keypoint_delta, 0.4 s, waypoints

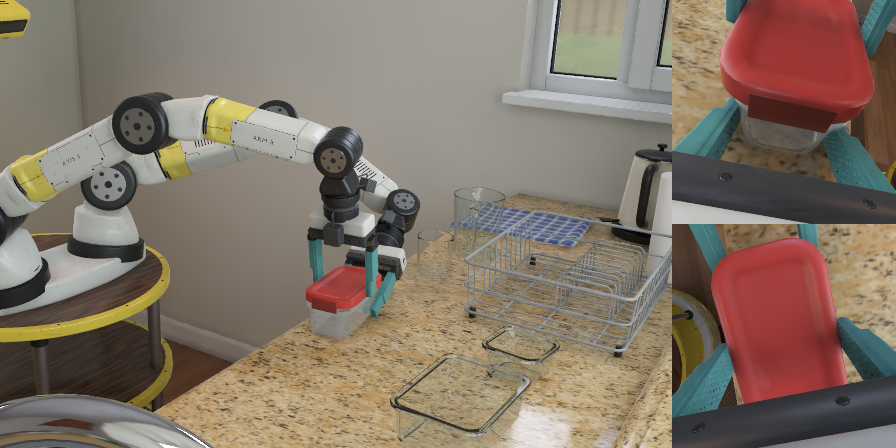R 33 564 1376, 7 99 15, 90 0 -44, 97. L 56 629 1428, -38 50 -78, -90 0 44, 77. Camera 649, 1 31 95, 100 -3 0

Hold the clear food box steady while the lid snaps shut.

R497505498512501496491500507 L500500500505500497495500502
